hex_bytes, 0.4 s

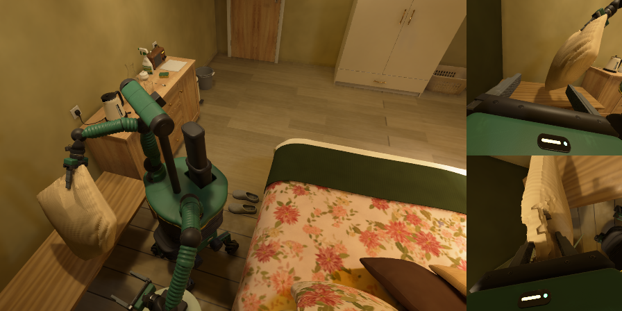R -832 1094 876, -21 80 -57, 26 60 75, 55. L -515 1304 453, -90 7 43, 43 5 90, 110. Base. Camera 2209, -1 71 70, 100 1 0

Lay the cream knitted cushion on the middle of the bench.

A85A8FB389B899395E949800800800800800800000800800800
